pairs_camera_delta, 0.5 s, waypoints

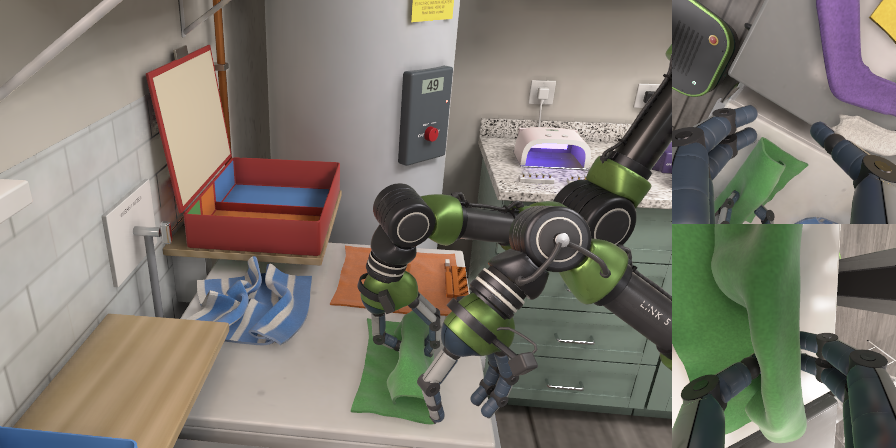R 131 200 950, 43 84 32, 89 -34 -29, 15, tips 0 -15 142, 12 18 145, -12 17 145. L 155 225 729, -9 91 39, -92 7 -39, 49, tips 0 34 146, 12 -33 147, -12 -33 146. Base. Camera 628, 1 -91 -42

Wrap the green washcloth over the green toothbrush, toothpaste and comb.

R: position x=-6 y=-2 z=+0 rotation rx=-2.4 ry=+7.0 rz=-15.1 grip=-9 thumb thumb_x=+0 thumb_y=+3 thumb_z=+1 index index_x=+0 index_y=-4 index_z=-1 middle middle_x=+0 middle_y=-4 middle_z=-1 | L: position x=+0 y=+0 z=+1 grip=+1 thumb thumb_x=+0 thumb_y=+0 thumb_z=+0 index index_x=+0 index_y=+0 index_z=+0 middle middle_x=+0 middle_y=+0 middle_z=+0 | base forward=+0 left=+0 turn_left=+0.0
